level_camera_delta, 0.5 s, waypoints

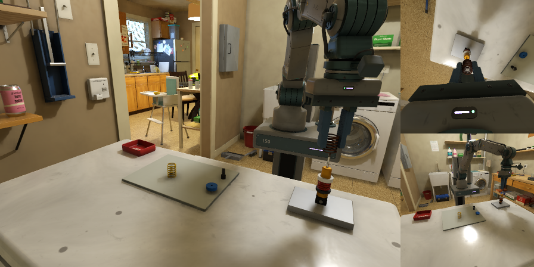R 261 150 422, 0 100 0, -100 0 10, 24. Camera 307, 0 30 95, 100 0 0

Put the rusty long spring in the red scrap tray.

R429485551500507500476
